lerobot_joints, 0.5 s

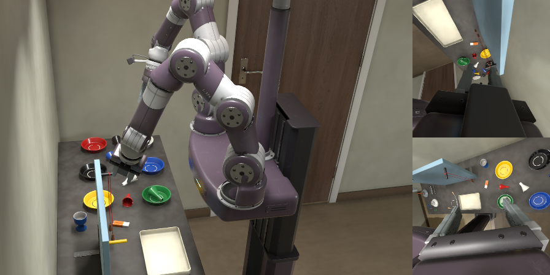R joints 64 7 11 125 33 50 90, 256 -383 467, 31 31 -90, 7 -95 -30, 94. L joints -23 15 20 123 85 23 7, 363 -34 404, 14 -48 -87, 87 -35 34, 37. Torso joints 927. Camera 446 1210 1281, -22 -83 -51, -97 22 6
{"right_j1.pos": 64.3, "right_j2.pos": 7.0, "right_j3.pos": 11.5, "right_j4.pos": 125.5, "right_j5.pos": 32.9, "right_j6.pos": 49.9, "right_j7.pos": 90.1, "right_grip.pos": 100, "left_j1.pos": -23.0, "left_j2.pos": 14.7, "left_j3.pos": 19.8, "left_j4.pos": 123.1, "left_j5.pos": 84.6, "left_j6.pos": 22.7, "left_j7.pos": 7.0, "left_grip.pos": 39, "t1.pos": 926.7}

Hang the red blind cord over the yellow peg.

{"right_j1.pos": 64.3, "right_j2.pos": 7.0, "right_j3.pos": 11.4, "right_j4.pos": 125.4, "right_j5.pos": 32.8, "right_j6.pos": 50.0, "right_j7.pos": 90.2, "right_grip.pos": 100, "left_j1.pos": -30.3, "left_j2.pos": 12.6, "left_j3.pos": 38.9, "left_j4.pos": 112.2, "left_j5.pos": 129.4, "left_j6.pos": 25.3, "left_j7.pos": -12.2, "left_grip.pos": 28, "t1.pos": 926.0}
